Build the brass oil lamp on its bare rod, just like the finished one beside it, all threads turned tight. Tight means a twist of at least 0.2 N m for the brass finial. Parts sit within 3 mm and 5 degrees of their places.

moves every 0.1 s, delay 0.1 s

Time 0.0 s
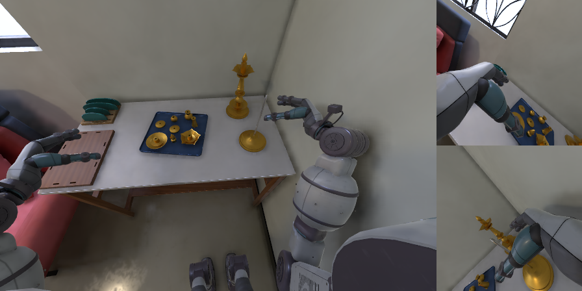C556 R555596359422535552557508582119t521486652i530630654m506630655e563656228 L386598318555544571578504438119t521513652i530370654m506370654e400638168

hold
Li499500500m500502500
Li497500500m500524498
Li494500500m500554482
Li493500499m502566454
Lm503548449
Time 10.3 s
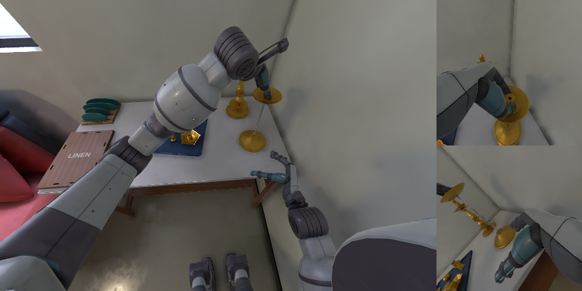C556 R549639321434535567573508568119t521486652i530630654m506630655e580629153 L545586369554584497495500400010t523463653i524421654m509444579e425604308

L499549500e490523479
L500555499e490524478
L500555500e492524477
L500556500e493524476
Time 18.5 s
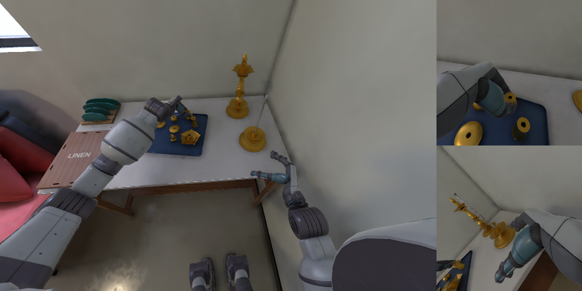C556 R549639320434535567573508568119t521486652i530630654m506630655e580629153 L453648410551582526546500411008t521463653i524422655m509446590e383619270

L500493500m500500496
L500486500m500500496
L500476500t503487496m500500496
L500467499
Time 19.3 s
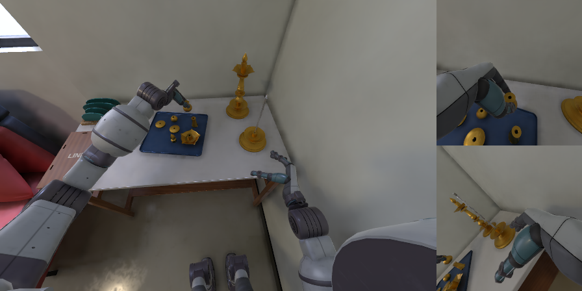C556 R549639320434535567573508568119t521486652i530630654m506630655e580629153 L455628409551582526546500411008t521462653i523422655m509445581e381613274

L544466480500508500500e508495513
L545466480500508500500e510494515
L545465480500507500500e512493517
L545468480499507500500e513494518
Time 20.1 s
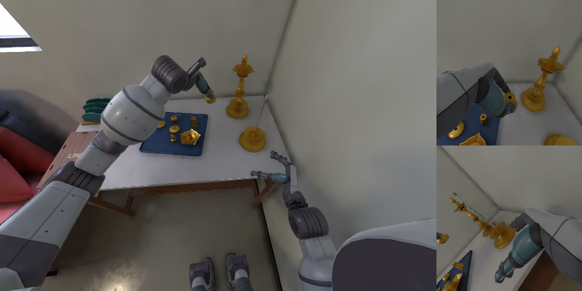C556 R549639320434535567573508568119t521486652i530630654m506630655e580629153 L491601393555582515526500404009t521462653i523422655m509444579e389608287

L544466481500508500500e521489523
L544467480500508500500e523488523
L545467480499508499500e526488524
L546468479500508499500e528488524
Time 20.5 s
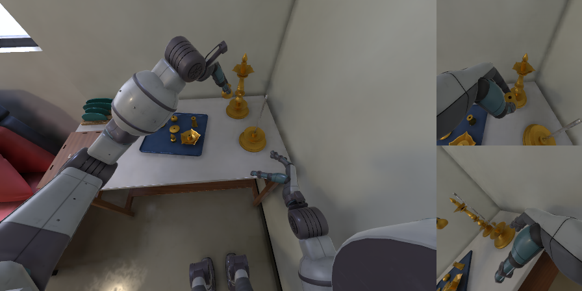C556 R549639321434535567573508568119t521486652i530630654m506630655e580629153 L510588384557582509515500401009t521462653i523422655m509444579e398604297

L547470479500508500500e529487523
L547473479500508500500e531487522
L548475479500508500500e533487521
L546479480500508500500e533489518
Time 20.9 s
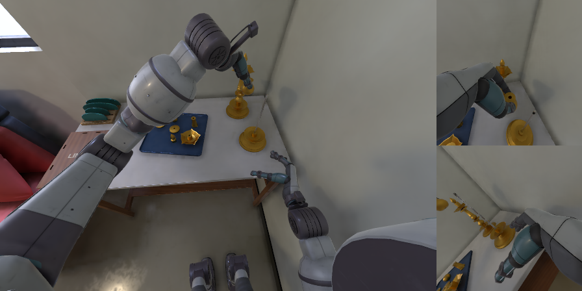C556 R549639320434535567573508568119t521486652i530630654m506630655e580629153 L529577375557582503504500400009t521462653i523422655m509444579e411599306

L539482483500507500500e528490515
L529488487499505499500e521493510
L516494492
hold
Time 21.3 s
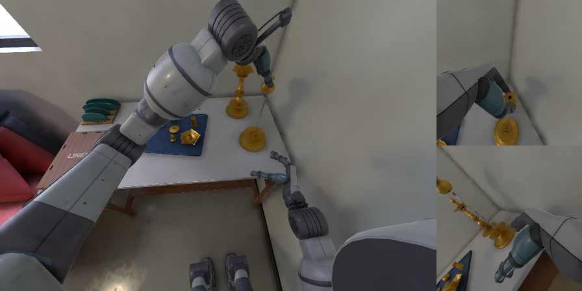C556 R549639320434535567573508568119t521486652i530630654m506630655e580629153 L545571369558582497496500400009t521462653i523422655m509444579e423595313

hold
hold
L499502500
L500505500
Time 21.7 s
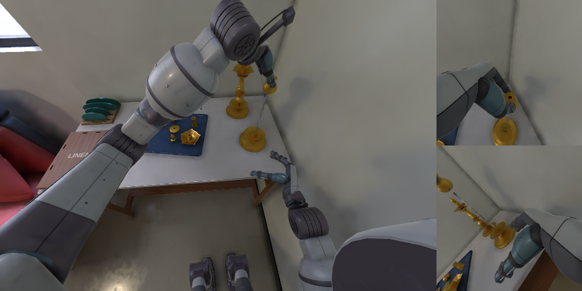C556 R549639320434535567573508568119t521486652i530630654m506630655e580629153 L545571368558581497496500400009t521462653i523422655m509444579e423595313

L500508500
L500507500
L500507500
L500507500
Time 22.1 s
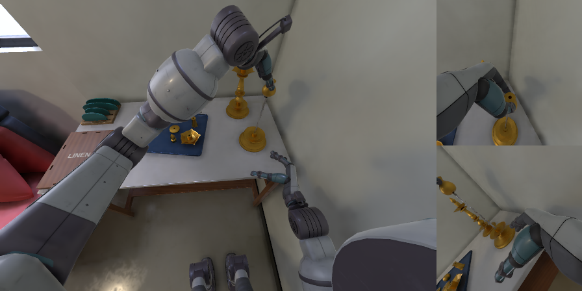C556 R549639320434535567573508568119t521486652i530630654m506630655e580629153 L545575369558581497496500400009t521462653i523422655m509444579e423597311

hold
hold
L499498500501500500500
hold
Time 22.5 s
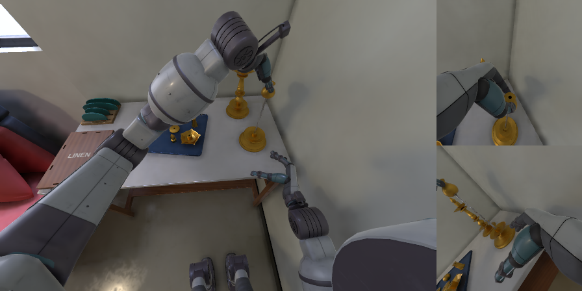C556 R549639320434535567573508568119t521486652i530630654m506630655e580629153 L545576369558581497496500400009t521462653i523422655m509444579e423598311

hold
L500510499
L500524499
L500539500e493519485
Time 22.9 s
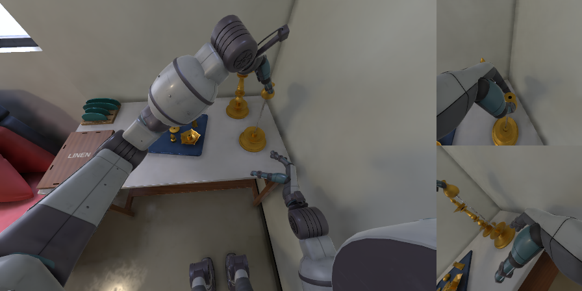C556 R549639320434535567573508568119t521486652i530630654m506630655e580629153 L545581369558582497496500400009t521462653i523422655m509444579e422601309

L499544500e491521483
L499549500e491523480
L500551500e493525479
L500550500e494523479
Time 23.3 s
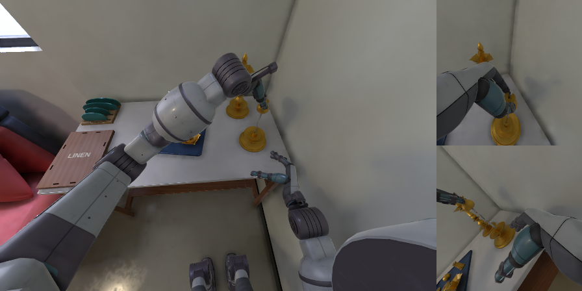C556 R549639320434535567573508568119t521486652i530630654m506630655e581629153 L545598369558582497495500400009t521462653i523422655m509444579e419608303

L499550500e495522479
L500549500e496520479
L500547500e497518481
L500540500e498515484
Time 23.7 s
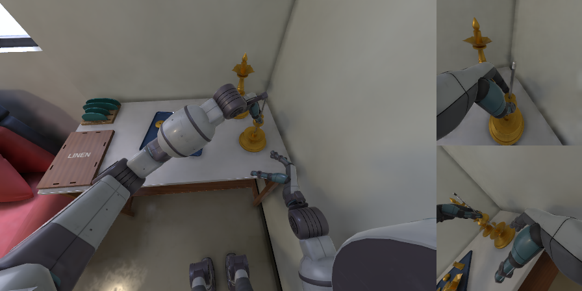C556 R549639320434535567573508568119t521486652i530630654m506630655e580629153 L545619369558582497495500400009t521463653i523423655m509445579e417617294

L500532500e499512487
L500519500e499507492
L500514499
L500506500t504486496
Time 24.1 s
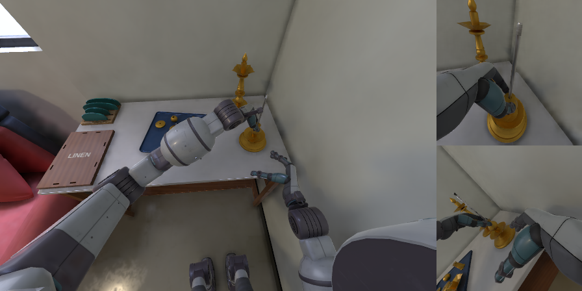C556 R549639320434535567573508568119t521486652i530630654m506630655e580629153 L545631369558582498495500400009t521463653i523423655m509445579e416622289

hold
hold
hold
L500503500t502489497i501510497
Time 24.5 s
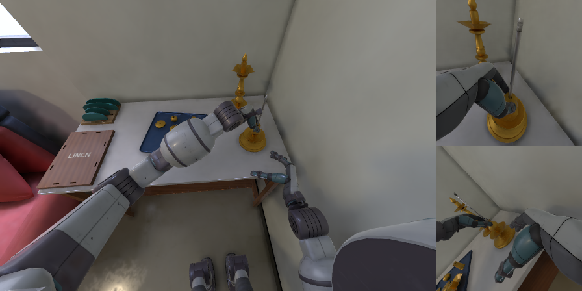C556 R549639320434535567573508568119t521486652i530630654m506630655e580629153 L545632369558581498496501400009t523463653i524423655m509445579e416623288

Lt501501501i499494502m500500502
Lt499524503i498477503m500499504
Lt498543501i498461501m500501505
Lt499541499i499465499m500500508
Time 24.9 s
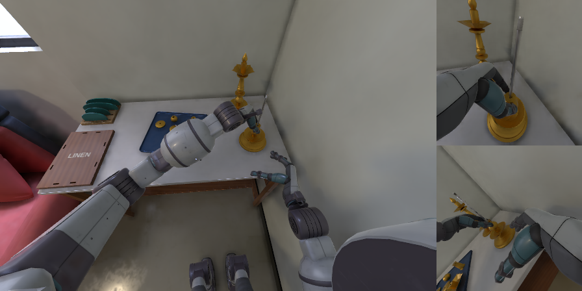C556 R549639320434535567573508568119t521486652i530630654m506630655e580629153 L545632369558582498496500400042t522484656i521400658m509444583e416623288

Lt500526497i500474496m500500508
L500500500t500514497i500484496m500500507
Lm500501505
hold
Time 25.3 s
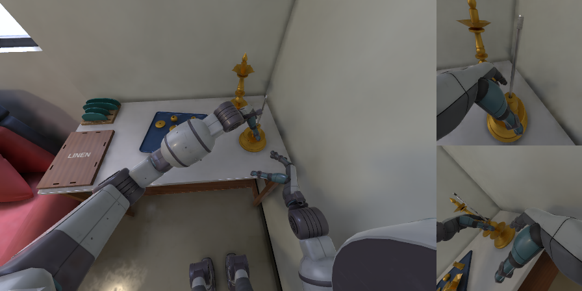C556 R549639320434535567573508568119t521486652i530630654m506630655e580629153 L545632369558582498496500400084t521513652i521372653m509445592e416623288

hold
hold
L495491500t500497501i500503501
L490482500t500493502i500506502
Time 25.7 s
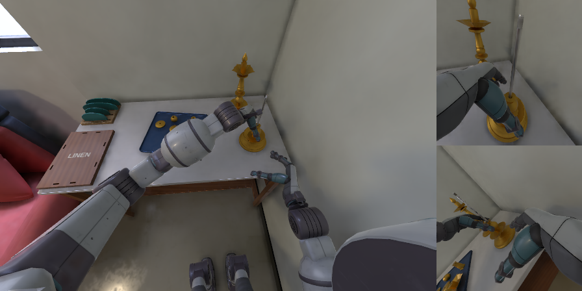C556 R549639320434535567573508568119t521486652i530630654m506630655e580629153 L545632369558582498496500400085t521514652i521371653m509446593e416623288

L484475501t500490501i500509501
L480474501t500489501i500510501
L471473503t500489500i500510500e477485504
L462477505499499500500t500490500i500510500e470484501
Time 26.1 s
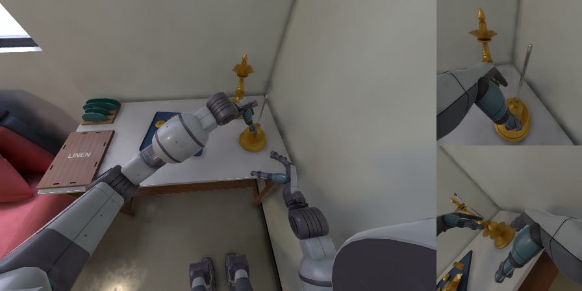C556 R549639320434535567573508568119t521486652i530630654m506630655e580629153 L536621369558582498496500400065t522500654i521384655m509446593e409618290

L453487508499498500500t500490500i500510500e465487493
L448500510499498500500t500491499i500510497e463492485
L446506511499497500500t500491494i501510491e462494481
L446508511499497500500t501490488i500505494e463493481
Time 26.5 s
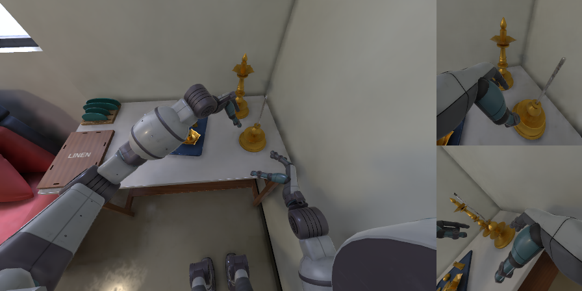C556 R549639321434535567573508568119t521486652i530630654m506630655e581629153 L518619373558582499499500400048t522489653i521397653m509446593e398615287

L446507511499497500500t501495493i501504492e464492480
L446508512499497499500t500501500i501503495e466491479
L446508512499497499500t500499497
L446510511499497500500t500496496i500501502
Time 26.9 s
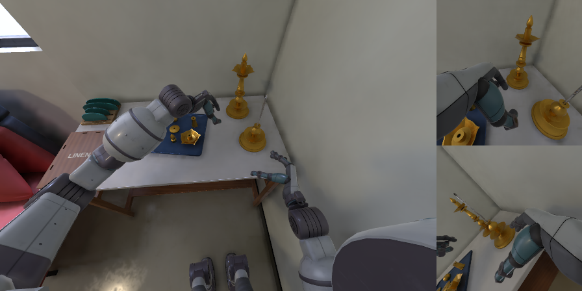C556 R549639320434535567573508568119t521486652i530630654m506630655e581629153 L496622377558581500503498400039t523484647i523403643m509446593e383612279

L446510511499497500500t500492495i500503502m500500497
L446511511499497500500t499500500i500500499m499500500
L447513511499496500500t500498500i501504497m500500499e474489481
L447514511499496500500t500495500i501506497m500500496
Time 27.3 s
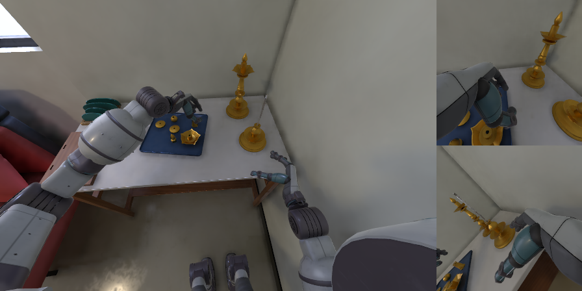C556 R549639320434535567573508568119t521486652i530630654m506630655e581629153 L471626383558581502508497400033t522479642i523405643m508446592e369607268

L447514511499497500500t501502498i500498499m500500501
L447514511499497500500t500504499
L448516510499497500500
L449518510499497500500t500502500
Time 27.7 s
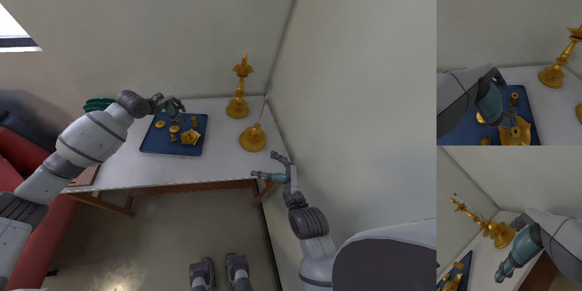C556 R549639320434535567573508568119t521486652i530630654m506630655e581629153 L449632387559581503512495401035t523480641i523404642m508446593e361603261

L448519511499497500500e487491487
L449519511500497500500e488491489
L448518511500496500500
L450519510499496499500
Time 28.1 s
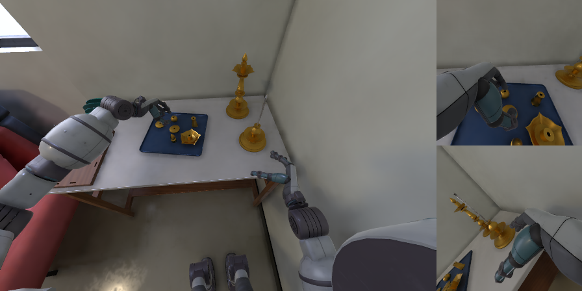C556 R549639320434535567573508568119t521486652i530630654m506630655e580629153 L431639391559581505516495401036t523481641i523404642m508446593e357600258

L450518510
L452518510500497500500
L460515508
L471511506499498500500
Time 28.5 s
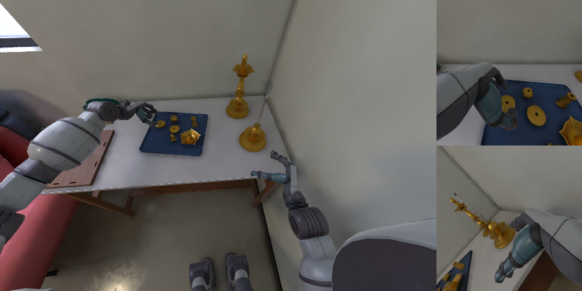C556 R549639320434535567573508568119t521486652i530630654m506630655e581629153 L410646395559580507520493402036t523481641i523404642m508446593e355599255

L485506503
L495502501500499501500
L500500500
hold
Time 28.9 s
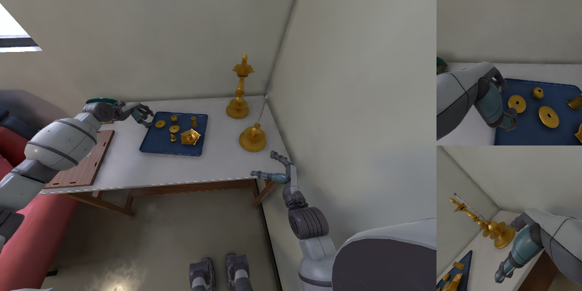C556 R549639320434535567573508568119t521486652i530630654m506630655e580629153 L405649397559581507521493403036t523481641i523404642m508446593e355599255

L501502500
L508508502
L515515503
L518518503e508507505
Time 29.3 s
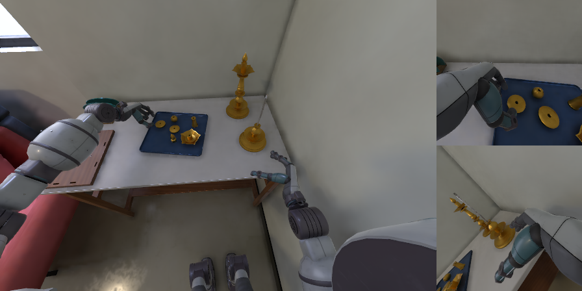C556 R549639320434535567573508568119t521486652i530630654m506630655e580629153 L408651397559581507521493403036t523481641i523404642m508446593e357601256

L515517502
L512515501
L510515500
L505512501
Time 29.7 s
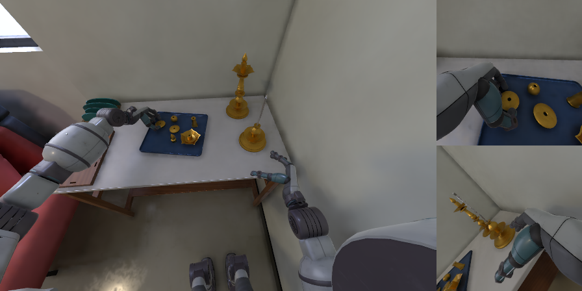C556 R549639320434535567573508568119t521486652i530630654m506630655e580629153 L413658398559581507521493403036t523481641i523404642m508446593e359603257

L502510500
L501510499i499498502
hold
Li498496503
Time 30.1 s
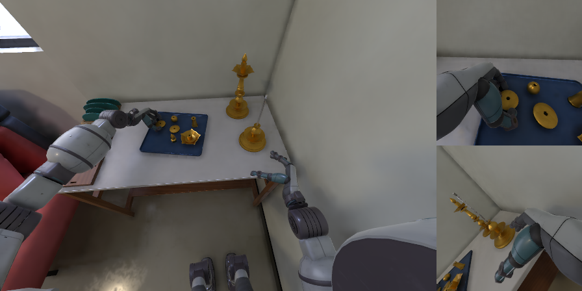C556 R549639321434535567573508568119t521486652i530630654m506630655e580629154 L413659399558581509522495403035t523481641i524406641m508446593e360604258

L502509499
Lt500498497i499499498
L502507499t501495492i500503494
L502506499t501495493
L500502499t500501501i500500499
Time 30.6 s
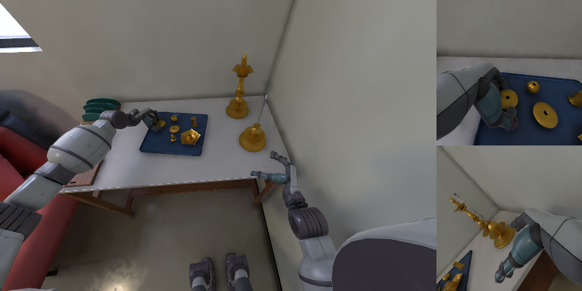C556 R549639320434535567573508568119t521486652i530630654m506630655e580629153 L413660398558581508522495403031t524478636i524407636m508446593e360605257

L500500499t499498503i500504501m500500499
Lt500493502i501508500m500500496
L500500500t500487498i501512498
Lm500500496
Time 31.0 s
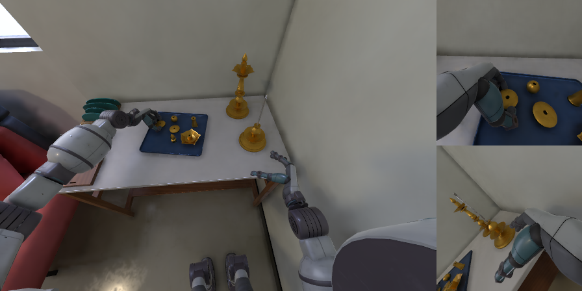C556 R549639321434535567573508568119t521486652i530630654m506630655e580629153 L413660398558581508522493403030t524477638i524408637m508446590e360604257

Lt501488496i502511496m500500496
Lm500500496
Lm500500496
L500499500t500489497m500500496
